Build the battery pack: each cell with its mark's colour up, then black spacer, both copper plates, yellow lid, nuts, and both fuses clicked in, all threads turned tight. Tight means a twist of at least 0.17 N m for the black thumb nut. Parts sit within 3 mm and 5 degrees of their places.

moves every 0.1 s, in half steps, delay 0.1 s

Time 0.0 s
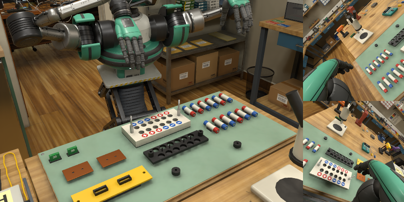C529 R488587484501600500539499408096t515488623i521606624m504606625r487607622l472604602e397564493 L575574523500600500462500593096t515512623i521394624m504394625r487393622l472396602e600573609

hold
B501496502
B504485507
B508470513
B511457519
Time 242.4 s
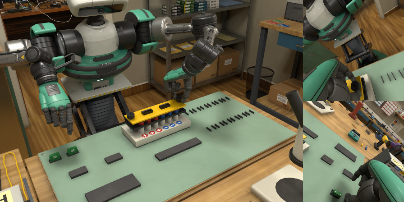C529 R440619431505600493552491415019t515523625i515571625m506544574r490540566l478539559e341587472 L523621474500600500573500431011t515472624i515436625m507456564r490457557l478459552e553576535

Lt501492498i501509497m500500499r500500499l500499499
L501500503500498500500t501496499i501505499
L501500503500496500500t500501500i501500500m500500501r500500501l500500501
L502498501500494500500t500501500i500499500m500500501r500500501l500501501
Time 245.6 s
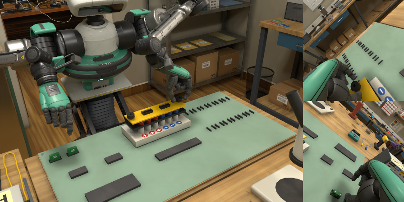C529 R440619431505600493552491415019t515523625i515571625m506544574r490540566l478539559e341587472 L524621474500600500409500458018t515476624i516430625m507457574r490460566l478461560e540551535

Lt500499500i500501500
Lt500496500i500505500
L499500502502502501500
L499500502500504500500t500496500i500505500
L499500502500506500500t500497500i500505500
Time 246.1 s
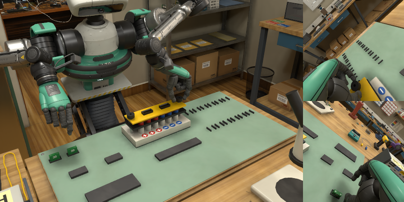C529 R440619431505600493552491415019t515523625i515571625m506544574r490540566l478539559e341587472 L524621474500600501409500459012t515473624i516434625m507457574r490460566l478461560e541551535

L500498500500508500500t500502500i500505500
L500498500500510500500t500499500i500502499
L500500500500518500500t500492498i501507497m500500498r500500499l501499498e500492509
L500500500500528500500t501486496i502513495m500500497r500500497
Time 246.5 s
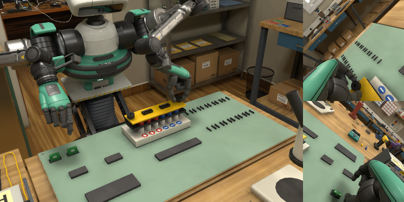C529 R440619431505600493552491415019t515523625i515571625m506544574r490540566l478539559e341587472 L524621474500600500406500465011t515473624i515436625m507457574r490460566l478461560e541550536

L500498500500554500500t501485496i502515495m500500497l501499497
L500498500500584500500m500500497r500500497
L500498500499600502500m500500497r500500497l500500498e543502571
L498498499499602502500m500500497r500500497l500500498
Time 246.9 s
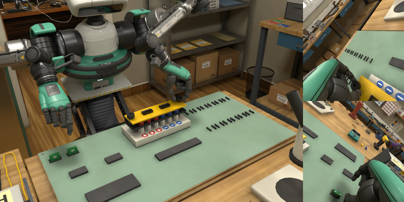C529 R440619431505600493552491415019t515523625i515571625m506544574r490540566l478539559e341587472 L524621474500600501401500511009t516470624i515437625m507456570r490460562l479460556e547550546

L498498499498604499500m500500497r500500497l500500498e549524585
L497498501498604499500
L497498501499604502500t500487496m500500497r500499497l500499498e545546589
L496498500499602502500
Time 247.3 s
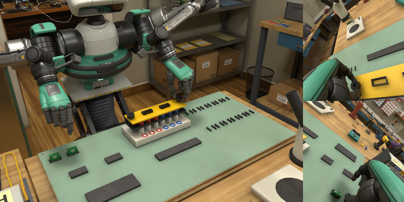C529 R440619431505600493552491415019t515523625i515571625m506544574r490540566l478539559e341587472 L524621474500600501435500576008t516470624i515437625m507456567r490460559l479460554e558557565

L496498500500602500500m500500497l500499498
L497498501500600500500m500499498r499499499l500499498
L497498501499598502500
L497498501499596502500
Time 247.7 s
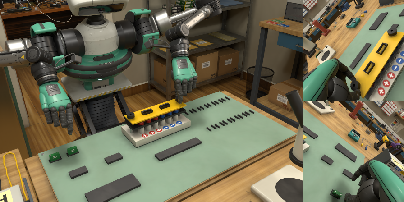C529 R440619431505600493552491415019t515523625i515571625m506544574r490540566l478539559e341586472 L524621474500600501503499600009t514470624i515437625m507456564r490458557l478459552e563568575

L499498502500596500500t502487496m500499499r500499499
L499498502498598499500
L497498501499600502500
L497498501499602502500
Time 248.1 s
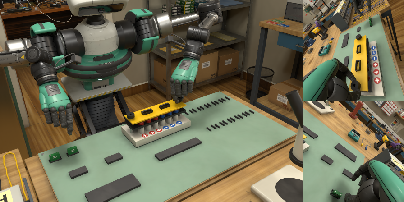C529 R440619431505600493552491415019t515523625i515571625m506544574r490540566l478539559e341586472 L524621473501600500566500575009t515470624i515437625m507455563r490457556l478458551e564575569

L499498502500604500500
L499498502500604500500e484508411
L499498502500604500500
L499498502500604500500e469498411
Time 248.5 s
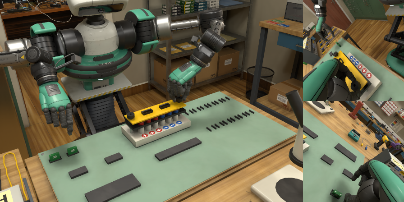C529 R440620431505600493552491415019t515523625i515571625m506544574r490540566l478539559e341587472 L524621473500600500599500510009t515470624i515437625m507455563r490457556l478458551e561577552

L499498502500604500500
L501498503501604498500e457490420
L501498503501584498500
L501498503501544498500
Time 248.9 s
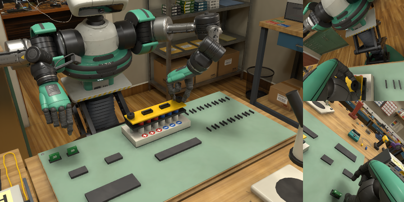C529 R440619431505600493552491415019t515523625i515571625m506544574r490540566l478539559e341586472 L523621473500600500580500440010t516470624i515437625m507455563r490457556l478458551e554576536

hold
hold
hold
Lt500493498i501508498
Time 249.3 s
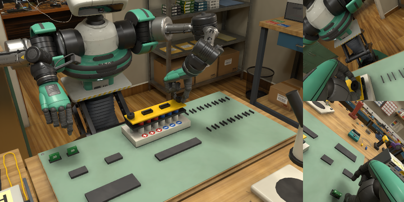C529 R440620431505600493552491415019t515523625i515571625m506544574r490540566l478539559e341586472 L523621473500600500573500431010t515470624i515437625m507455563r490457556l478458551e553577535

L501498503498496499500t500499500i500501500
L502498501498490499500t500501500i500499500
L502498501500480500500t500501500i500499500
L500500500500448500500t500502500i500498500e520492537
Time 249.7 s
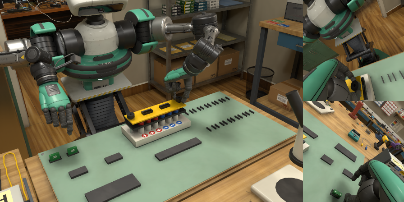C529 R440619431505600493552491415019t515523625i515571625m506544574r490540566l478539559e341586472 L524621474500600500578500437012t515472624i515435625m507455563r490457556l478458551e554577536

L499500502500416500500t500503500i500498500
L499498502500398500500t501503500i500497500
L500498500499392502500e537500592
L500498500499392502500t500501500i500498500m500501505r500500503l500501504
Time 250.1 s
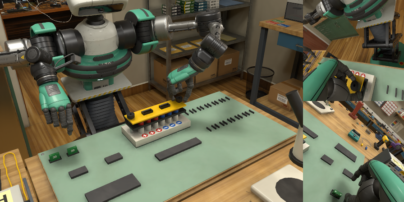C529 R440619431505600493552491415019t515523625i515571625m506544574r490540566l478539559e341586472 L524621473501600500600499500017t515475624i515432625m507455563r490457556l478458551e561576552

L500498500499392502500t500501500m500502507r500501504l500501503e522490594
L498498499498392499500i500499500m500502507r500502507l501502506
L497498501498394499500m499501506r500501504l500501503
L497500501497398501500m499500505r500499503l500500503e498478562
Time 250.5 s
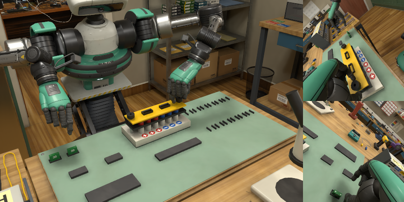C529 R440619431505600493552491415019t515523625i515571625m506544574r490540566l478539559e341586472 L524621474501600501572499570017t515476624i515431625m507457571r490459562l478461557e564574569

L498498499497404501500m500500502r500500502l500500502
L498498499499408502500m500499502r500500502
L498498499500408500500
L499500502500404500500r500501501l501500501
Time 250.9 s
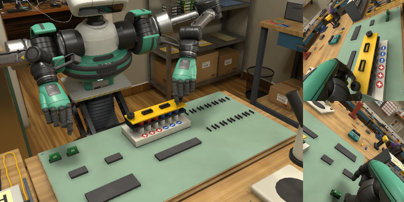C529 R440619431505600493552491415019t515523625i515571625m506544574r490540566l478539559e341587472 L524621474500600501512499599018t515476624i515430625m506456574r490459565l478461558e563568575

L500498500500398500500r500501501
L501498498500394500500r500501501
L501500498501392498500
L500500500501392498500
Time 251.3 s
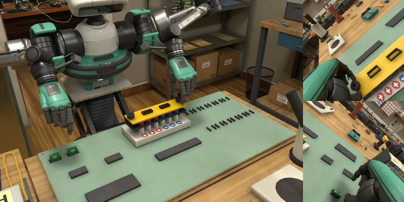C529 R440619431505600493552491415019t515523625i515571625m506544574r490540566l478539559e341587472 L524621474499600500441499581018t515476624i515430625m506456574r490460566l479461559e558559564

L500500500501392498500
L500500500503392499500e443460404
L499500502503392499500e437464411
L499498502503392499500
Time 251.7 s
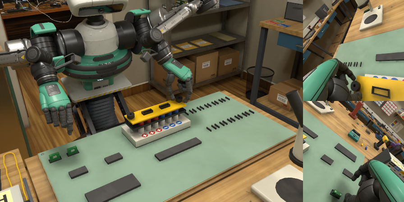C529 R440619431505600493552491415019t515523625i515571625m506544574r490540566l478539559e341587472 L524621474500600499401500516018t515476624i515430625m506456574r490460566l479461559e548551546

L499500502503392499500e452498427
L499500502503412499500e458496445
L497500501502454501500
L499500502502486501500
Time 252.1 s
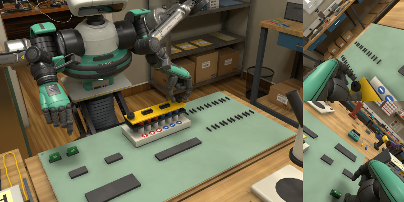C529 R440619431505600493552491415019t515523625i515571625m506544574r490540566l478539559e341586472 L524621474500600500409500458018t515476624i515430625m506456574r490460566l479461559e540550535

hold
hold
Lt500496500i500505500
L500500500500502500500
L499500502500504500500i500505500
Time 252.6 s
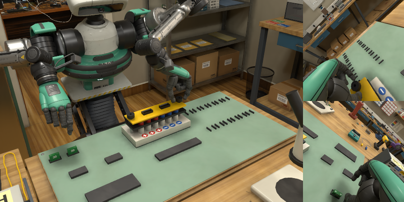C529 R440619431505600493552491415019t515523625i515571625m506544574r490540566l478539559e341586472 L524621474500600501409501458015t515474624i515433626m506456574r490460566l479461559e540550535

L499498502500506500500t499501500i500505500
L500498500500508500500i500505500
L500500500500512500500t500498500i500503499
L500500500500520500500t500492499i501507498m500500498r500500499l500500499
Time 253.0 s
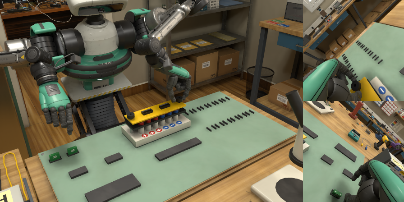C529 R440619431505600493552491415019t515523625i515571625m506544574r490540566l478539559e341586472 L524621474500600501407501462013t515474624i515436626m506456574r490460566l479461559e540550536

L500500500500532500500m500500497r500500497l500500497
L500500500499560502500i501508498m500500497e519490538
L500500500499588502500t500493499i501509498m500500497r500500497
L497498501500602500500m500500497r500500497l501499498
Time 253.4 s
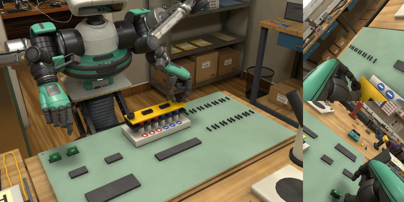C529 R440620431505600493552491415019t515523625i515571625m506544574r490540566l478539559e341587472 L524621474500600501400500495011t515472624i515437626m506456571r490460563l479460557e545549543

L497498501500604500500t500492498i501510497m500500497l501499498e549516580
L498500499499604502500t500491497i502513496m500500497r500500497l501499498
L496500498499604502500t500490497i503514495m500500497l500500498e553540591
L496498500497604501500t500488497i503515495m500500497r500499497l500500498
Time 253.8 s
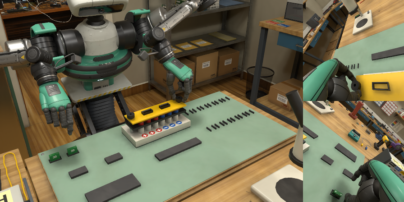C529 R440619431505600493552491415019t515523625i515571625m506544574r490540566l478539559e341587472 L524621474500600501424499565010t516471624i515437626m506456568r490460560l479459554e555555561

L496498500497604501500t501487496i503517494m500500497l500500498e538552581
L497498501499602502500t501487496m500500497l500499498
L497498501499600502500r499499499
L497498501499596502500m500499498
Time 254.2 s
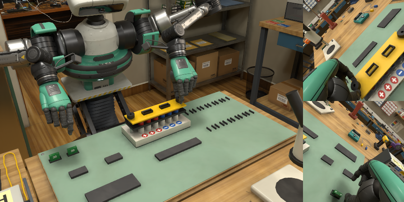C529 R440619431505600493552491415019t515523625i515571625m506544574r490540566l478539559e341587472 L524621474500600501489499599009t515470624i515437625m507456564r490459557l479459552e562566574

L497498501499594502500e514548503
L499498502500596500500r500499499e514554480
L499498502500602500500
L499498502500604500500
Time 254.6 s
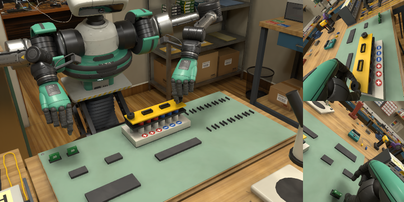C529 R440619431505600493552491415019t515523625i515571625m506544574r490540566l478539559e341586472 L524621473501600500555499584010t515471624i515437625m507455562r490458556l478459551e565576571

L499498502499604502500
L499498502499604502500e489510419
L499498502500606500500
L499498502500604500500t501489497i502513496r500499499e473500406
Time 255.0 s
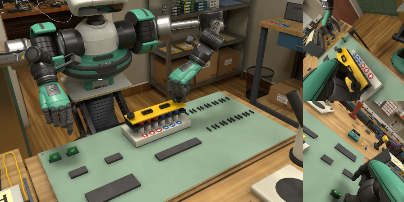C529 R440620431505600493552491415019t515523625i515571625m506544574r490540566l478539559e341587472 L524621473500600500597500524010t515471624i515437625m507455562r490458556l478459551e563579555

L501498503500604500500t500494499i501508498
L501500503501604498500t499495499m500500501r500499500e460490415
L501500503501602498500i501508498r500500501
L502498501501574498500m500501502l500500501e468492448
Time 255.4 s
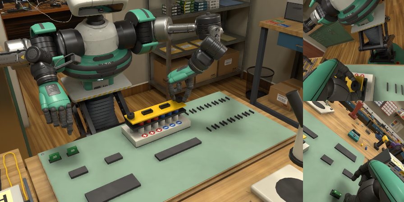C529 R440620431505600493552491415019t515523625i515571625m506544574r490540566l478539559e341587472 L523621473500600500587500450011t516472624i515437625m507455563r490457556l478459551e555578538

hold
L501498503501508498500
Lt499494499i501509498
L502500501500500500500t500495499i501507498
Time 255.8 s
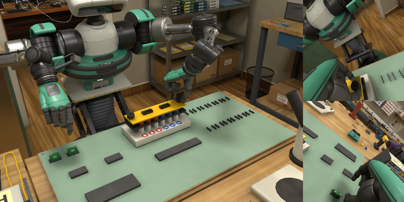C529 R440619431505600493552491415019t515523625i515571625m506544574r490540566l478539559e341587472 L523621474500600500572500431011t515472624i515437625m507456564r490457557l478459552e553577535

L502500501500498500500t500497499i500503499
L502500501498496499500t501500500i500499500
L500500500498492499500t500501500i500499500
L500498500500488500500t500502500i500498500
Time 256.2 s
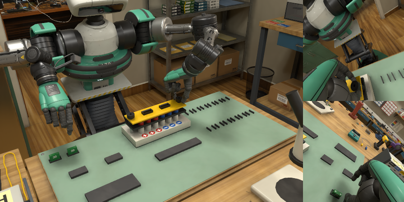C529 R440619431505600493552491415019t515523625i515571625m506544574r490540566l478539559e341587472 L524621474500600500574499432012t515472624i515436626m507456564r490457557l478459552e554577536

L499500502500458500500t500503500i500498500
L500500500500420500500t500504500i500496500e532496561
L502498501499398502500t500502500
L500498500499390502500i500496500m500500502r500501502l500501501
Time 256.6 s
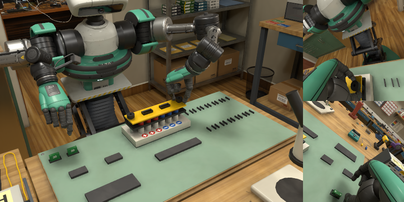C529 R440619431505600493552491415019t515523625i515571625m506544574r490540566l478539559e341587472 L524621473501600500594499466017t515476624i515432626m507456564r490457557l478459552e559577546

L499500502499388502500i500498500m500501505r500500503e532496597
L498498499500388500500m500501507r500500504l501502503
L498498499499390502500m500500506r500501503l501502503
L497498501497390501500m500501503r500501502l501502503e506482586
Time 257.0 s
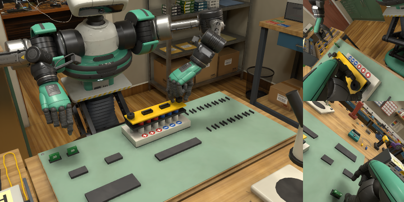C529 R440619431505600493552491415019t515523625i515571625m506544574r490540566l478539559e341587472 L524621473501600501590499544018t515476624i515430626m507457570r490458560l478460554e564576565

L499498502497394501500m500500502r500500502l501501502
L497498501498400499500i500501500m500500502r500500502l500500502
L498500499500404500500r500500502l500500502
L498498499500404500500r500500502e491466504
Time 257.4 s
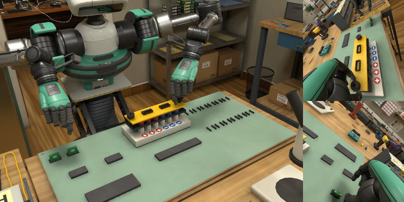C529 R440619431505600493552491415019t515523625i515571625m506544574r490540566l478539559e341587472 L524621474501600500536499593018t515476624i515430626m507457573r490459563l479462557e564571575

L498500499500402500500r500500502l500500501
L500498500500398500500l500499501
L500500500500392500500r500501501e473444437
L501498498501388498500l500499501
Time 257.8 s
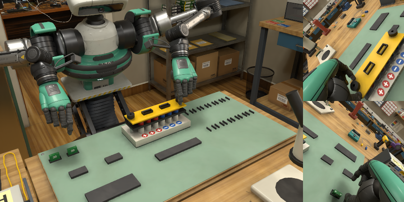C529 R440619431505600493552491415019t515523625i515571625m506544574r490540566l478539559e341586472 L523621474499600501466499594018t515476624i515430626m507457574r490459565l478461559e560562568

L501500498501388498500r500501501
L500500500501388498500e448454403
L501500503503388499500
L501498503503388499500e444478410
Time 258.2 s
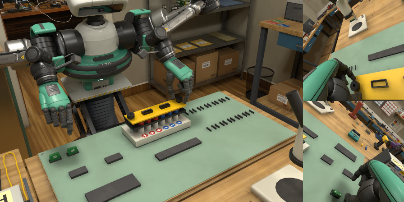C529 R440619431505600493552491415019t515523625i515571625m506544574r490540566l478539559e341587472 L524621473499600499408500540018t515476624i515430626m507457574r490460566l478461559e550553549

L499500502503390499500
L499500502503390499500e442486428
L499500502503400499500e443482445
L498498499503438499500
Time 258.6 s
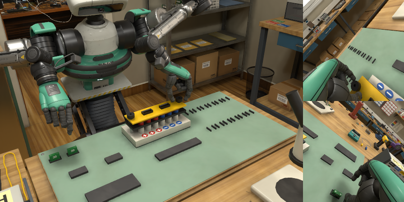C529 R440620431505600493552491415019t515523625i515571625m506544574r490540566l478539559e341586472 L524621474500600500407500462018t515476624i515430626m507457574r490460566l478461560e539550535

L498498499502478501500
L501500503
hold
Lt500497500i500504500
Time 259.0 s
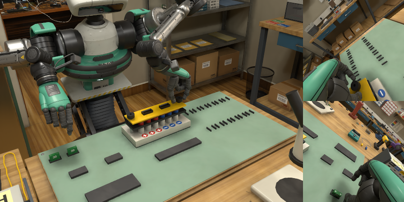C529 R440619431505600493552491415019t515523625i515571625m506544574r490540566l478539559e341586472 L524621474500600501416500446018t515476624i515430626m507457574r490460566l478461560e538550533

Lt500495500i500506500
L500500500500502500500i500506500
L501498503500504500500t500496500i500506500
L501498503500506500500t500501500i500507500
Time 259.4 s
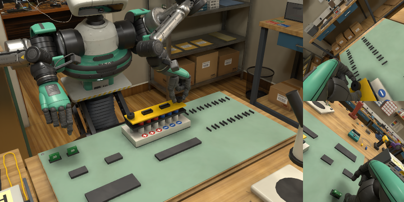C529 R440619431505600493552491415019t515523625i515571625m506544574r490540566l478539559e341586472 L524621474500600501415500447011t515472624i515436626m507457574r490460566l478461560e538550533

L500500500500508500500t500496499i500505498
L500500500500512500500t501489497i502510496m500500498r500500497l501500498e497492505
L498500499500522500500t501483495i503514494m500500497
L498498499498536499500t501483495m500500497r500500497l501500497
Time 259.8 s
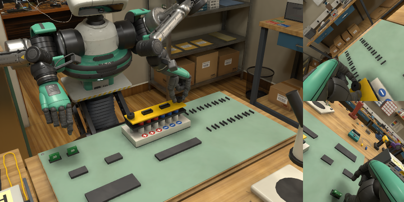C529 R440619431505600493552491415019t515523625i515571625m506544574r490540566l478539559e341587472 L524621474500600501412500453010t516472624i515438625m507457573r490460565l479461558e538549535

L500498500497564501500i502515495m500500497r500500497
L500498500499588502500m500500497r500500497l501500498e535494555
L500498500500600500500t501485496m500500497r500500497l500500498
L498498499500604500500e545506576
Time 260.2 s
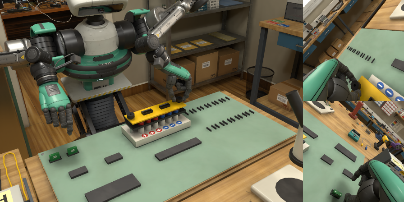C529 R440619431505600493552491415019t515523625i515571625m506544574r490540566l478539559e341587472 L524621474500600501400500503009t515471624i515438625m507456569r490460561l479461556e545548545

L497498501500604500500m500500497r500500497l500500498
L497498501500602500500
L497498501499602502500t501486496m500500497r500499498l500499498e550544588
L497498501499604502500
